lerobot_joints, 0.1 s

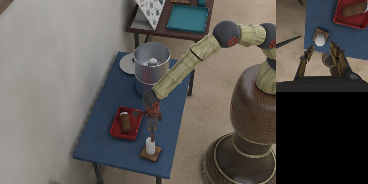R joints -20 38 22 74 0 46 -160, 667 233 184, 0 0 -100, 0 -100 0, 62. Torso joints 256. Camera 685 1137 1531, 3 -66 -75, -100 0 -4
{"j1.pos": -20.2, "j2.pos": 37.6, "j3.pos": 22.4, "j4.pos": 74.3, "j5.pos": -0.1, "j6.pos": 45.8, "j7.pos": -159.6, "grip.pos": 47, "t1.pos": 256.2}

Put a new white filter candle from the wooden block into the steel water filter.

{"j1.pos": -20.3, "j2.pos": 38.9, "j3.pos": 22.1, "j4.pos": 73.0, "j5.pos": -0.1, "j6.pos": 46.0, "j7.pos": -159.4, "grip.pos": 47, "t1.pos": 256.2}
